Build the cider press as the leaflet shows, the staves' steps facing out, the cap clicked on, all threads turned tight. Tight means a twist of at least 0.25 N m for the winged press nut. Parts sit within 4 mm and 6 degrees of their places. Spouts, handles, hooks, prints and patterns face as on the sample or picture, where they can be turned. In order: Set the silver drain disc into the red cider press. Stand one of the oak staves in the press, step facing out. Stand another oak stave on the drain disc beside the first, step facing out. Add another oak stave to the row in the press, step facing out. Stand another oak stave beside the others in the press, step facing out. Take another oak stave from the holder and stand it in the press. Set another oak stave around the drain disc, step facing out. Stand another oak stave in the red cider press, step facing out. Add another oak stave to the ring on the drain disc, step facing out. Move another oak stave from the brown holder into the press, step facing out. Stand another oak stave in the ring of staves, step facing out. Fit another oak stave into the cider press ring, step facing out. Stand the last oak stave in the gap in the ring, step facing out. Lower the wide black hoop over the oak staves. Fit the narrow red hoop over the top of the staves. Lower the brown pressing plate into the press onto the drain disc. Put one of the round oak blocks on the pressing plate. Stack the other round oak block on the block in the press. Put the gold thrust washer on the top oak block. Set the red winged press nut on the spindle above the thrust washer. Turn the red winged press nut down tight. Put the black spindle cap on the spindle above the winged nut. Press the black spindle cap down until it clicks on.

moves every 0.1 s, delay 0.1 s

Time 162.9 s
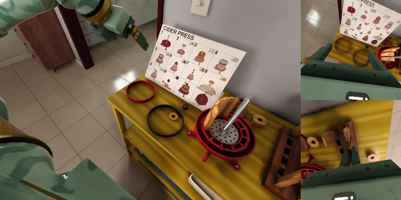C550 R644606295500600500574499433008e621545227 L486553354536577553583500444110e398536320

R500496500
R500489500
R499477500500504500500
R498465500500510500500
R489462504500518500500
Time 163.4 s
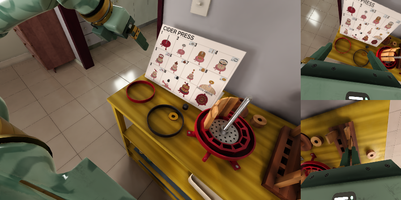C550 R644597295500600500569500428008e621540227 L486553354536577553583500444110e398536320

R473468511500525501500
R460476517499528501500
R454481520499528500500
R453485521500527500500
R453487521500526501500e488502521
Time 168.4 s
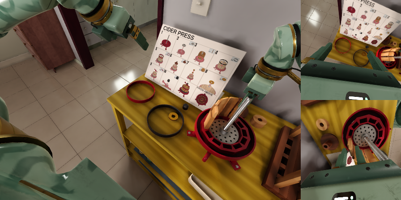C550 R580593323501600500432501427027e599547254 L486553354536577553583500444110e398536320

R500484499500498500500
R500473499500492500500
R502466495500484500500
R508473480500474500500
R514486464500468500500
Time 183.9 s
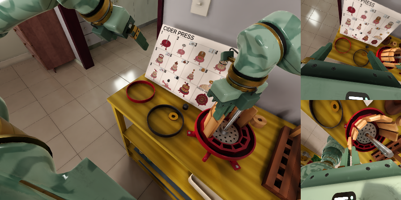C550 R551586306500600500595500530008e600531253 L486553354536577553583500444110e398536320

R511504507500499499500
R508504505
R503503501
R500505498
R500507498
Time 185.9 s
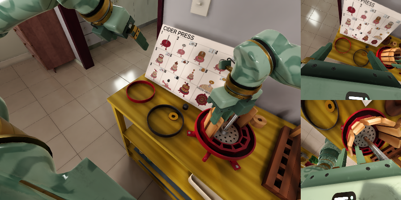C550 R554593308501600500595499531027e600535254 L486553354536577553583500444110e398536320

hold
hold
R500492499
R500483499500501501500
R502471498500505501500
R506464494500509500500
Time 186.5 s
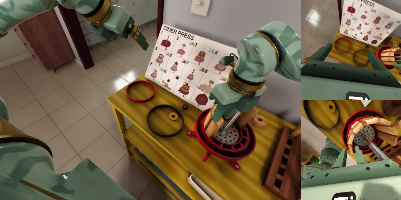C550 R554586308500600500596500528027e601531253 L486553354536577553583500444110e398536320

R518472483500514500500
R532486471500517500500
R540497465500517500500
R541501464499516500500
R541504466499516500500
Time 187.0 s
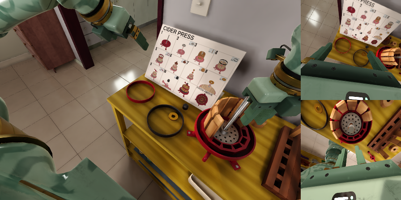C549 R568579296500600501600500502027e611528241 L486553354536577553583500444110e398536320

R543505469499516500500
R546505474499516500500
R549505478500516499500
R551505483500516499500
R551505489499516500500
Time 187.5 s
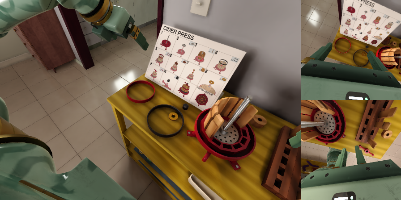C550 R592581281500600500596500473027e624530219 L486553354536577553583500444110e398536320

R552505494499515500500
R553506497500515500500
R553508499500516499500
R549512500500517499500
R536522500500515499500
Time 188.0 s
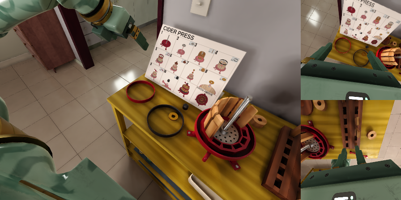C549 R621585279500600500584500446027e627533207 L486553354536577553583500444110e398536320

R521529500500513499500
R509525500501509499500
R502517500501504500500
R499509500
hold
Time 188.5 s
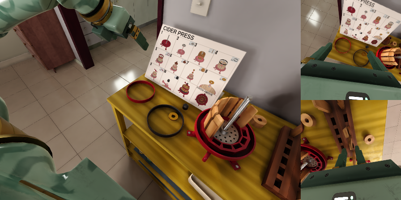C550 R629597278500600500574500432027e627539206 L486553354536577553583500444110e398536320

hold
R500500500
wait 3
R499505499
R499510499
R500515499
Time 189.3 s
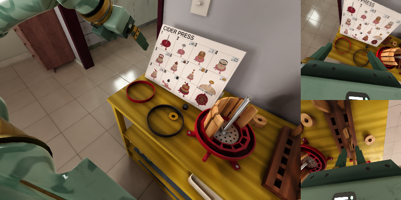C550 R629598279500600500574500432027e627540206 L486553354536577553583500444110e398536320

R500516500
R499513500
R499508500
R500504500
hold
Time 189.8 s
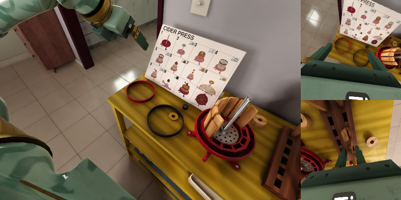C550 R629605279500600500574500433027e627543206 L486553354536577553583500444110e398536320

hold
hold
R499499499500500500474
hold
hold
hold
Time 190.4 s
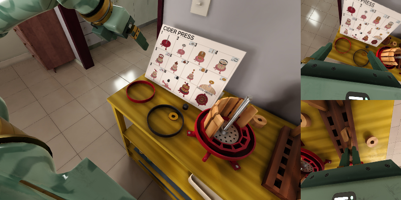C550 R629606278500600500574500433008e627543206 L486553354536577553583500444110e398536320

R500495500
R500488500
R499477500500496500500
R497464500500490500500
R486461503500482500500
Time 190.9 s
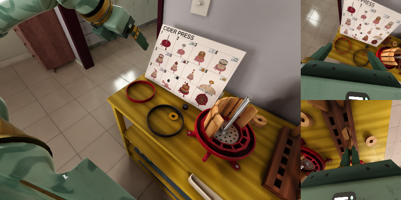C550 R629601279500600500575500434008e627541206 L486553354536577553583500444110e398536320

R468468508500475500500
R454477512500472499500
R449482513500472500500
R447485513500473500500
R447488513500474501500
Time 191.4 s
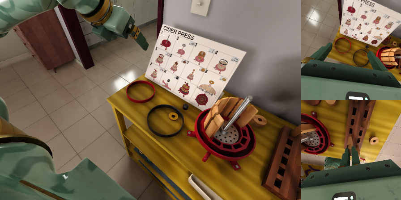C550 R611585283501600500596499472008e626532212 L486553354536577553583500444110e398536320

R447488514500474501500
R447488514500474500500
R446487513500474500500
R447487513500474501500
R447490514500473501500
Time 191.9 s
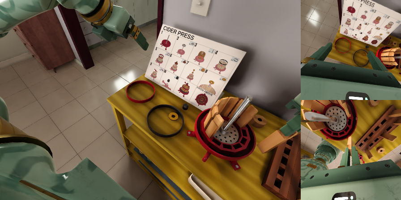C550 R583579291501600500598499521008e619527229 L486553354536577553583500444110e398536320

R447492514500472501500
R454501512501472500500
R467516508501473501500
R482523504501480501500
R494520502500489501500
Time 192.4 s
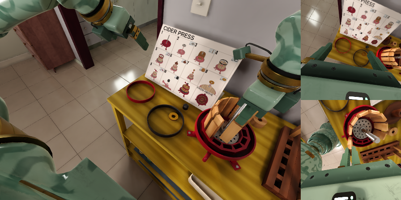C550 R558579298501600500575500567008e607524245 L486553354536577553583500444110e398536320

R499513500500496500500
R500506499
R500502499
hold
hold
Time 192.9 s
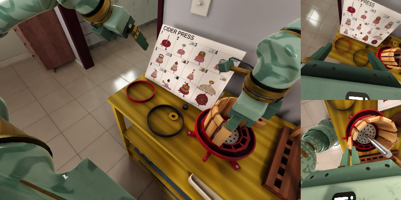C550 R556585299500600500568500574008e606528247 L486553354536577553583500444110e398536320

hold
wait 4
R504503505
R507506509
R505506506499500500500
R502504501
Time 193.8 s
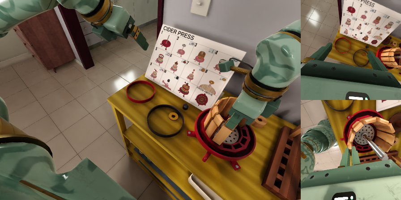C550 R558587301500600499568501574008e606529247 L486553354536577553583500444110e398536320

R501504499
R501506499
R500509499
R499510500
R499509500
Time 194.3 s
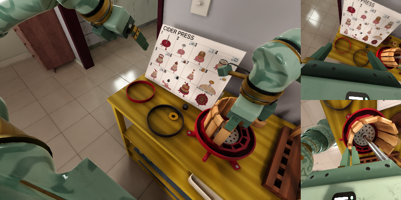C550 R558591301500600499568501574008e606530247 L486553354536577553583500444110e398536320

R500507500
R500504500
hold
hold
hold
R500501499500500501519
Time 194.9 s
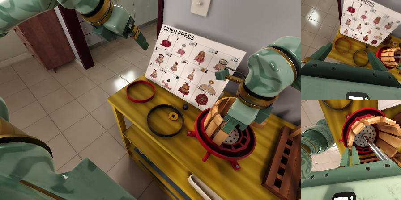C549 R558593301501600500568500574008e606532248 L486553354536577553583500444110e398536320

hold
R500500500
hold
hold
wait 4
R501492500
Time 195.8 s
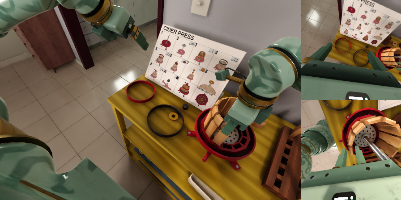C549 R558593301500600500568500574027e606532248 L486553354536577553583500444110e398536320

R501483500499501500500
R504470499499508500500e501488497
R510464497500517500500e504486493
R528473494500524500500
R546487492500528500500
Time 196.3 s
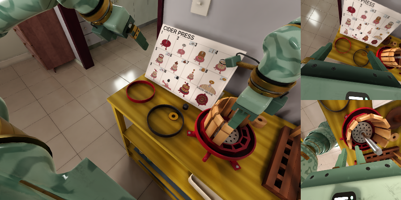C550 R560582301500600500576500565027e607527246 L485553354536577553583500444110e398536320

R556497491500529500500
R556502490500527500500
R555505490500526499500
R555505491500526499500
R555505491500526500500
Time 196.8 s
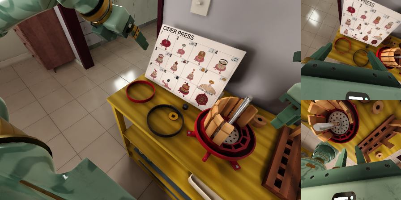C550 R588580296500600500598500519027e618528230 L485553354536577553583500444110e398536320

R556505491499526500500
R555505491499526499500
R555506491500526499500
R555508491500527499500
R552512491500528499500
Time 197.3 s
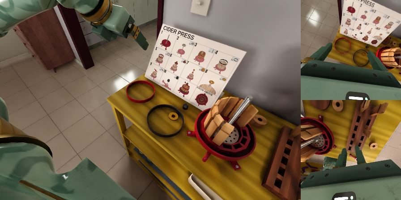C550 R618583291500600500596500470027e624530219 L485553354536577553583500444110e398536320

R538521494500526499500
R524529496501522500500
R511526499501514500500
R503517500500507499500
R499509500
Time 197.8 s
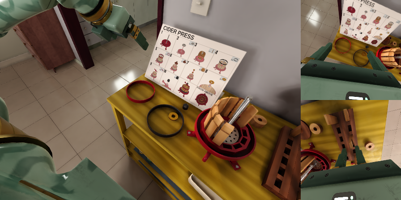C550 R636594287499600500575501434027e625537216 L485553354536577553583500444110e398536320

hold
R499501500
hold
hold
hold
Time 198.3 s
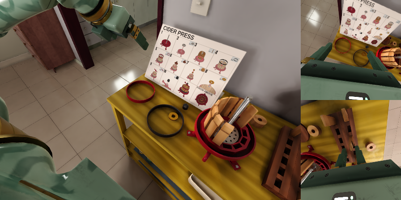C550 R636597288500600500573500432027e625539216 L485553354536577553583500444110e398536320

R500504499
R500510499
R500515500
R500517500
R499513500
R499508499
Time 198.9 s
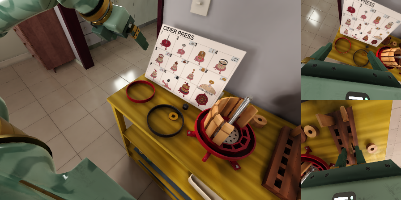C550 R636603288500600500574500432027e625542216 L485553354536577553583500444110e398536320

R500503499
R500501500
R500500500
hold
R500499499500499500474
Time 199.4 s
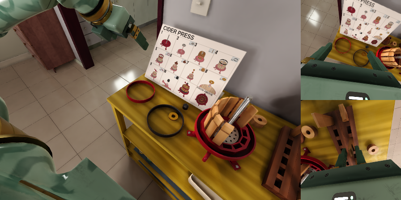C550 R636605288500600500574500432027e625543217 L485553354536577553583500444110e398536320

hold
hold
hold
R500498500
R500492500
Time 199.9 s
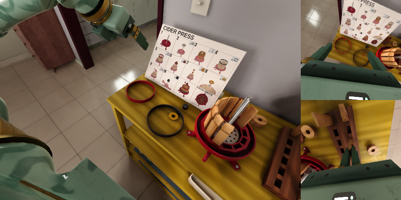C550 R636605287500600500574500433008e625543216 L485553354536577553583500444110e398536320

R499484500500501500500
R498471499500505500500
R495463500500509500500
R479464502500514500500
R462472504500518500500
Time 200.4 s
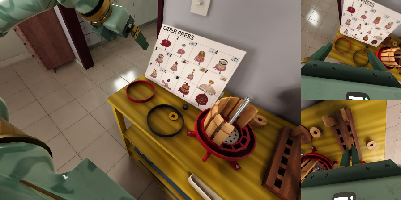C550 R634592288500600500567500426008e625538216 L485553354536577553583500444110e398536320

R452478505499519501500
R449483505499518501500
R448486505500518501500
R447488505500518501500
R447488505499518501500
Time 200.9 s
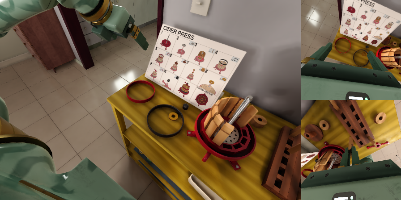C550 R608582291500600500538500408008e624534220 L485553354536577553583500444110e398536320

R447488506499517500500
R447488506500517500500
R448489506500518501500
R448491505499519501500
R450496505499519501500e481508530
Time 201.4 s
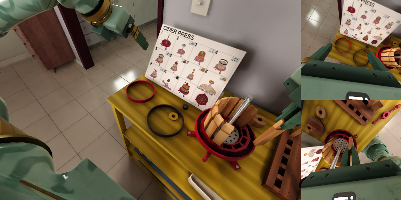C550 R580576295500600500506500400008e618533232 L485553354536577553583500444110e398536320

R462509504500518500500
R476522502500517500500
R489523500500511501500
R497516500
R500508500501501500500
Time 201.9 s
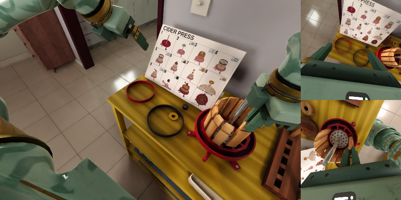C550 R565584296500600499479499402008e611541242 L486553354536577553583500444110e398536320

R500504500
hold
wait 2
R500499499
hold
hold
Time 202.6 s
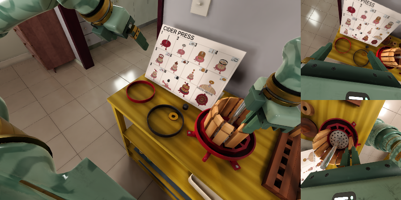C550 R566585296500600500478500402008e612543242 L486553354536577553583500444110e398536320

hold
R501502500
R501505501499500499500
R500505501
R499504500
R499505500
R499507500
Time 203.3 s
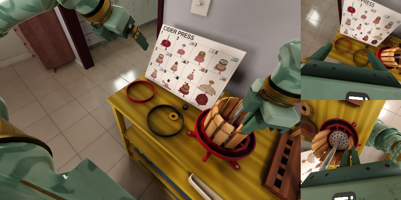C550 R566587297501600499478499402008e611544242 L486553354536577553583500444110e398536320

R499509500
R500510499
R501509499
R501507499
R500504499
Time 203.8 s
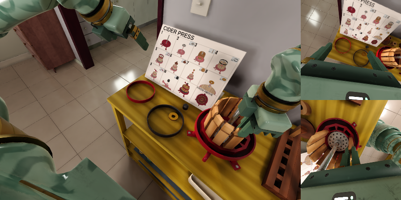C550 R566592297501600499478500402008e611547242 L486553354536577553583500444110e398536320

hold
hold
R500500500500500500519
hold
hold
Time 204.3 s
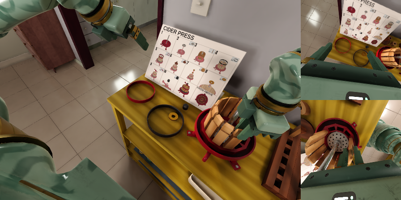C550 R566593297501600500478500402027e611547242 L486553354536577553583500444110e398536320

hold
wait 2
R500492499
R500483499500502500500
R502471500500510500500
R507465500501520500500
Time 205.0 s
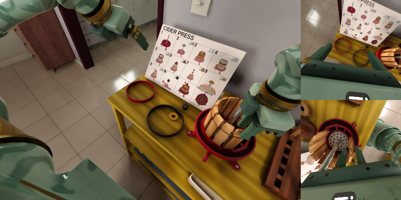C550 R566589297501600500475500403027e611545242 L486553354536577553583500444110e398536320

R523473501501530500500
R540487502501536500500
R551497503502538500500
R555503503502537500500
R556505503502536500500
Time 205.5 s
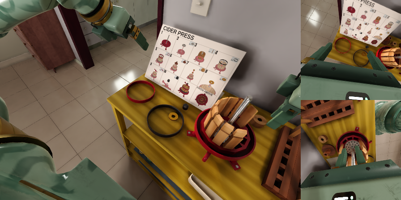C550 R584580298501600502425502434027e616541236 L486553354536577553583500444110e398536320

R556506503502536500500
R555506504502535499500
R555506504502535500500
R554508506502536500500
R554510509502537500500
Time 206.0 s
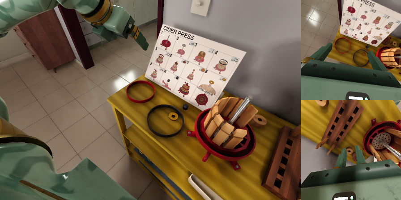C550 R617583300503600505400503502027e621545227 L486553354536577553583500444110e398536320

R551514516502538500500
R546517522503537500500
R537520526503534500500
R528521526503528500500
R516518519502518499500
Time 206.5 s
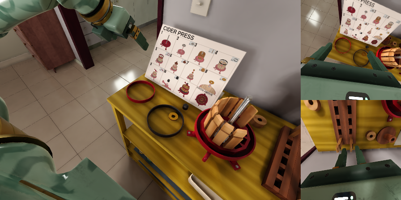C550 R638592309504600506418500558027e615548236 L486553354536577553583500444110e398536320

R506513510501508499500
R502507504501502499500
R500503502
hold
hold
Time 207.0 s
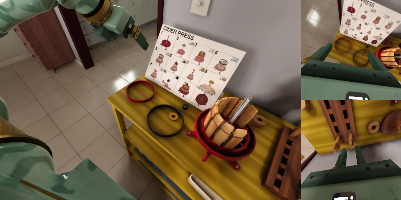C550 R641597313506600506426500567027e610549243 L486553354536577553583500444110e398536320

R500499500500500500500
hold
hold
hold
R499505498
R500511498
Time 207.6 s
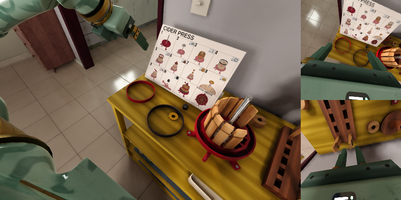C550 R641597313506600506426500567027e610549243 L486553354536577553583500444110e398536320

R500516498
R500517499
R500513500
R500508500
R500503500
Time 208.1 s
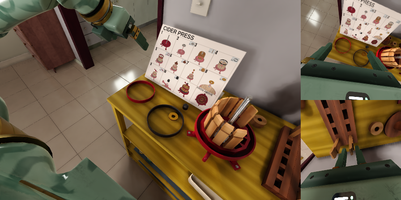C550 R641605313506600506426500567027e609553243 L486553354536577553583500444110e398536320

hold
hold
R500500500500500500474
hold
R500499500
hold
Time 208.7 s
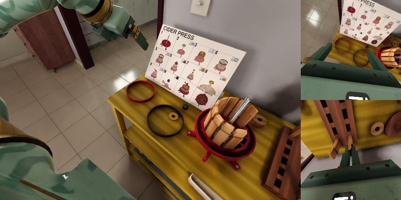C550 R641606313506600506426500567008e609553243 L486553354536577553583500444110e398536320

R500498499
R499492499
R499484498500498500500
R499473498499490500500
R496466498499481500500
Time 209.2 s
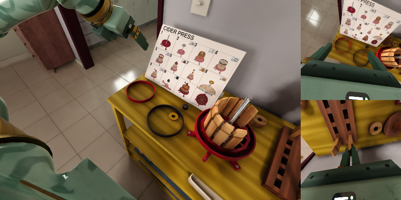C550 R641601313505600506424500565008e610552243 L486553354536577553583500444110e398536320

R487467496499473500500
R476474493499467500500
R468481491499463500500
R463485490499463500500
R460488489499463501500
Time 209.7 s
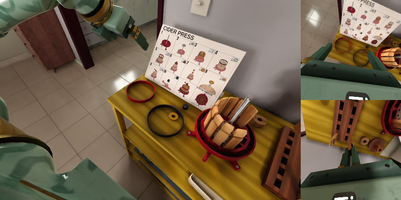C550 R631587310503600507401502514008e615545237 L486553354536577553583500444110e398536320

R458489489499463501500
R457489489499463501500
R456489489499463501500
R457490489499463501500
R457490488500463501500
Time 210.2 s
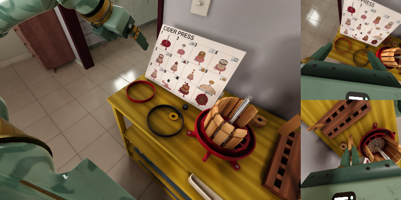C550 R608581305497600505414500449008e618542232 L486553354536577553583500444110e398536320

R457490488500463501500
R457490489500463501500
R458491489499463501500
R460493490499463501500
R463496490500463501500
